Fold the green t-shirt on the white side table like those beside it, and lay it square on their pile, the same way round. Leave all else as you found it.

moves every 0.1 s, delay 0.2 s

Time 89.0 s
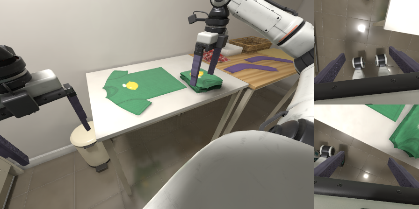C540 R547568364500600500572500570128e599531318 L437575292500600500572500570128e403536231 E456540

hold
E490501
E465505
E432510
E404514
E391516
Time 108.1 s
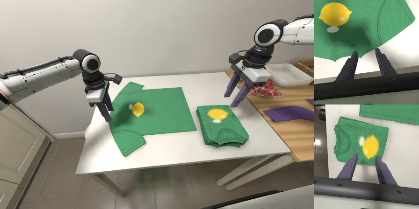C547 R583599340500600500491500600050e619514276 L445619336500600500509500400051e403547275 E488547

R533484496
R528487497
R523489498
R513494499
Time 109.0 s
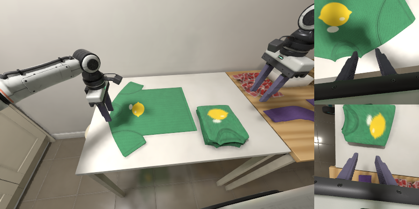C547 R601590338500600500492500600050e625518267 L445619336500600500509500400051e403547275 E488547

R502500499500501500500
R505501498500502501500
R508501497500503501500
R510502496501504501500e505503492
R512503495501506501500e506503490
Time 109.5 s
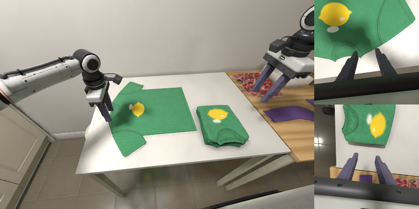C547 R603591337499600500494500600050e626519265 L445619336500600500509500400051e403547275 E488547

R513504493500507501500e506505490
R514505492500507501500e507508489
R514507492500507502500e507509489
R512509490499508503500e507510488
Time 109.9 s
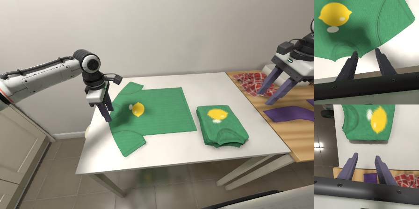C548 R609592334498600501504499600050e629522261 L445620336500600500509500400051e403547275 E488547

R510512490499508504500e507513488
R507514490499508504500e507516488
R504517490499508504500e506517490
R500519491499507505500e505519492
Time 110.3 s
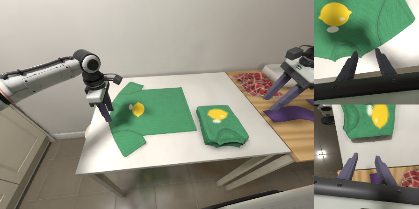C547 R613597330492600501516501599050e632528255 L445620336500600500509500400051e403547275 E488547

R494520493498506506500
R488521494498505507500e502524497
R483522495498504507500
R477522499498503507500e499528504
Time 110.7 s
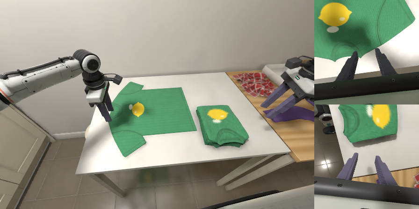C547 R611606327483598499525505597050e634537253 L445620336500600500509500400051e403547275 E488547

R471521501498501506500e496531509
R464518504498499506500e494527512
R462517505498498506500e492522516
R458513507498497505500e490519519
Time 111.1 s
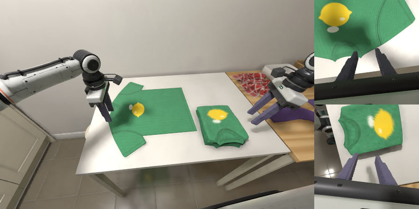C547 R598616327473596497526511596050e633549256 L445620336500600500509500400051e403547275 E488547

R456509508499496504500e489516520
R455506509500495503500e487513523
R455503509500494502500e485510525
R457500509500493501500e484506526
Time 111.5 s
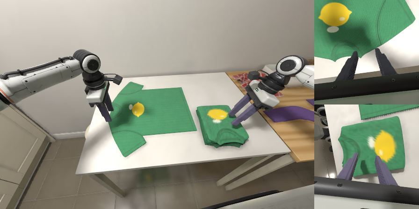C547 R579620330468594493519514597050e628556265 L445620336500600500509500400051e403547275 E488547

R459498509501493499500e483502527
R462496508501493497500e483498526
R466495507501493496500e482493527
R470493507502493495500e482491525
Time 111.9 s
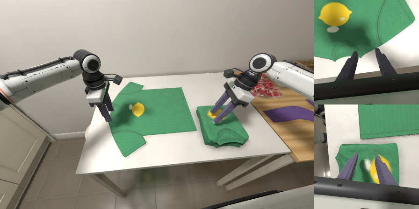C548 R561619334470595490509514599050e620557277 L445620336500600500509500400051e403547275 E488547

R474492508503493494500e482490523
R478491507503494493500e483487521
R482491508503495493500e484485519
R485490508504495493500e485486516
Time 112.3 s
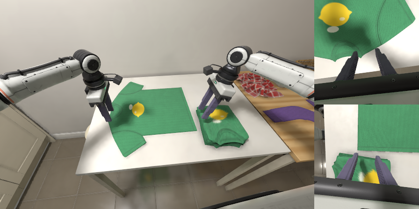C547 R550616337480598490500510600050e612553287 L445620336500600500509500400051e403547275 E488547

R489490507504496493500e486485514
R491491506504497493500e487486512
R493491506504497494500e490486509
R495492506503497495500e490488508
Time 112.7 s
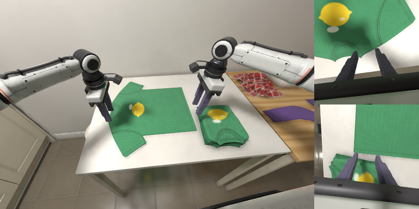C547 R544612341492600495495504600050e606546294 L445620336500600500509500400051e403547275 E488547

R497493505502498496500e491489507
R498495504502499496500e495490504
R499496503502500497500
R499497502
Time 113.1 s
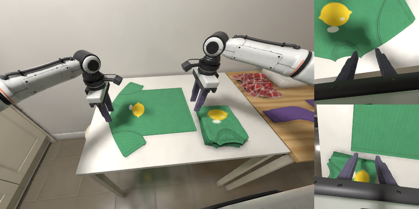C547 R543609343499600499492501600050e602541297 L445620336500600500509500400051e403547275 E488547

hold
hold
hold
R500506500 L500504499
R500513500 L500508499
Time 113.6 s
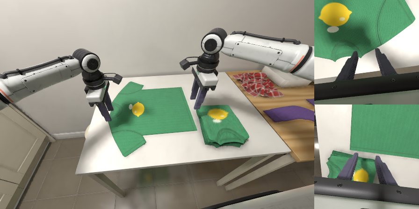C547 R542608343500600500492500600050e602540297 L445619336500600500509500400051e403547275 E488547

R500519500 L500511499
R500521500 L500512499
R500523500 L500513498
R500524500 L500514498
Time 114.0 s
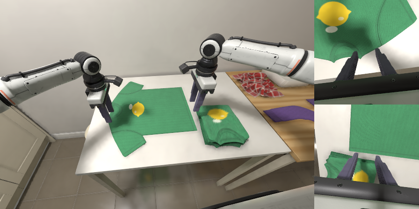C547 R542614343500600500492500600050e601543297 L445623336500600500509500400051e403549274 E488547

R500525499 L500514499
R500525500 L500514499
R500524500e498507500 L501514498
R499521500e498505500 L501512498
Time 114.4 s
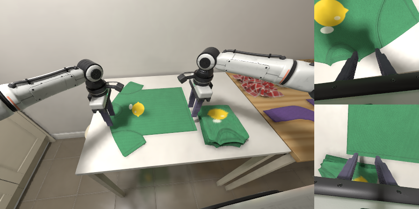C547 R542624343500600499492501600050e601548297 L445629335500600500509500400051e403552274 E488547

R500518500501499500500e497505501 L500511499
R500515500 L500509499
R500510500 L500506500
R500505500 L500504500
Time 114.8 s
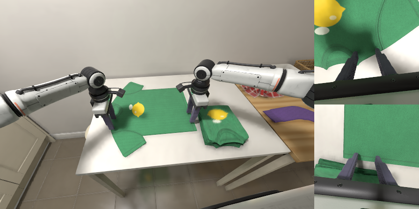C547 R542634343500600500491500600050e600551297 L445635334500600500509500400051e404555274 E488547

R500503500 L500503500
R500503500 L500503500
R500504500 L500504500
R500504500 L500504499
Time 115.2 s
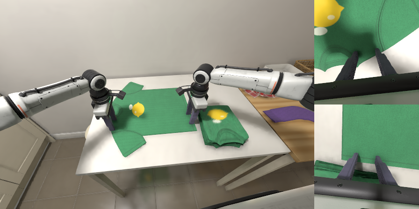C547 R542636343500600500491500600050e599552297 L445636335500600500509500400051e404555274 E488547

R500504500 L500505499
R500505500
L500506500
hold
